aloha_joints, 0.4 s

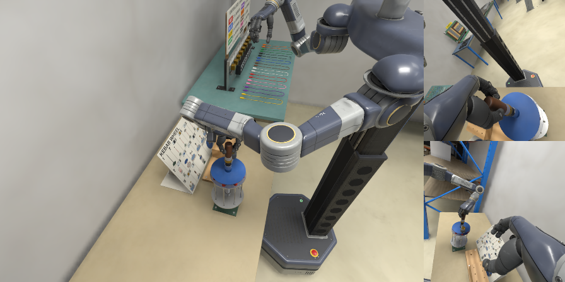R joints 84 67 -34 108 116 -102 -1, 331 -291 1372, 0 42 -91, 79 55 26, 56, tips 15 11 124, 24 82 125, 7 82 126, -10 40 66, -21 39 60. L joints 22 83 -94 57 118 -104 -123, 468 126 1124, -1 -1 -100, 94 34 -1, 22, tips 19 -29 124, 24 -64 125, 6 -67 125, -10 -43 56, -22 -42 51. Torso joints 779. Base. Camera 474 711 1753, 7 -71 -71, -100 -6 -4
[0.391, 1.455, -1.644, 1.002, 2.058, -1.815, -2.138, 0.23, 0.019, -0.029, 0.124, 0.024, -0.064, 0.125, 0.006, -0.067, 0.125, -0.010, -0.043, 0.056, -0.022, -0.042, 0.051, 1.474, 1.174, -0.586, 1.891, 2.031, -1.781, -0.015, 0.58, 0.015, 0.011, 0.124, 0.024, 0.082, 0.125, 0.007, 0.082, 0.126, -0.010, 0.040, 0.066, -0.021, 0.039, 0.060, 0.779, 0.000, 0.000, 0.000]

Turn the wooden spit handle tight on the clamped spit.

[0.387, 1.455, -1.644, 1.003, 2.057, -1.810, -2.137, 0.26, 0.018, -0.027, 0.124, 0.024, -0.066, 0.125, 0.006, -0.070, 0.125, -0.010, -0.043, 0.056, -0.021, -0.041, 0.051, 1.474, 1.173, -0.586, 1.891, 2.031, -1.782, -0.016, 0.58, 0.015, 0.011, 0.124, 0.024, 0.082, 0.125, 0.007, 0.083, 0.126, -0.010, 0.040, 0.066, -0.021, 0.039, 0.060, 0.779, 0.000, 0.000, 0.000]
